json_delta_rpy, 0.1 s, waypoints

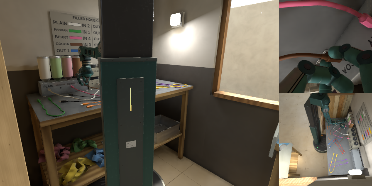R 428 187 61, 42 17 -89, 83 32 46, 22, tips 0 29 107, 12 7 150, -13 7 150. Base. Camera -789 169 298, 92 -31 -25, -32 -95 1

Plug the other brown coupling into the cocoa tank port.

{"arm": {"position": {"x": 6.8, "y": 1.9, "z": -8.0}, "rotation": {"roll": 0.0, "pitch": 0.1, "yaw": 0.3}, "grip": 0.05, "thumb": {"thumb_x": 0.0, "thumb_y": 0.0, "thumb_z": -0.2}, "index": {"index_x": -21.9, "index_y": -12.6, "index_z": -15.0}, "middle": {"middle_x": 21.7, "middle_y": -12.8, "middle_z": -15.2}}, "base": {"forward": -0.3, "left": 0.0, "turn_left": 0.0}}
